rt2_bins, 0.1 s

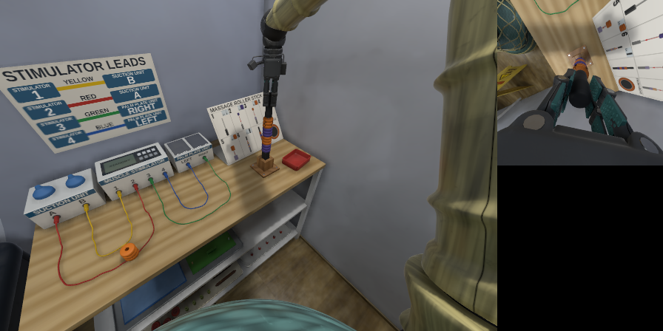R 821 -199 355, 0 -1 -100, 97 -23 0, 28. Head -9 40. Camera 134 -13 616, 76 -11 -65, -15 -99 0

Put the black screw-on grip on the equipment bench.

0 128 128 127 128 128 172 212 128 128
